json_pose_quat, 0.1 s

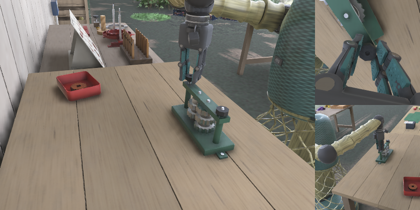R 600 239 137, 0 0 -100, 85 -52 0, 27. Base. Camera 742 909 418, -6 -86 -50, -100 4 4
{"arm": {"position": [0.600, 0.239, 0.137], "rotation": [0.000, 0.873, 0.488, 0.001], "gripper": 0.027}, "base": [0.000, 0.000, 0.000]}

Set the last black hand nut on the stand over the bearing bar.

{"arm": {"position": [0.601, 0.239, 0.131], "rotation": [0.000, 0.876, 0.483, 0.001], "gripper": 0.001}}
